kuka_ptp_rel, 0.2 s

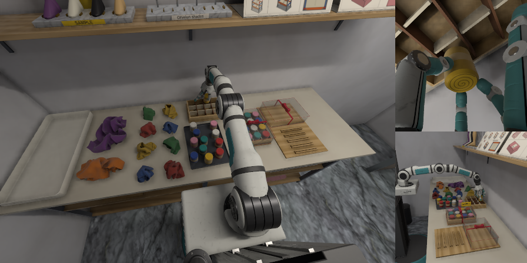R joints 3 74 35 1 56 -4, 877 -38 112, 28 1 -96, 96 0 28, 47, tips 0 -31 146, 97 -32 142, 19 26 147, -19 26 146, -93 -30 143. Torso joints 737. Base. Camera 16 175 854, 58 -9 -81, -16 -99 0

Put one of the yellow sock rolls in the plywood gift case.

PTP_REL {A1 -0.06, A2 2.68, A3 -1.56, A4 0.00, A5 -1.12, A6 0.04}
GRIP(32.5)
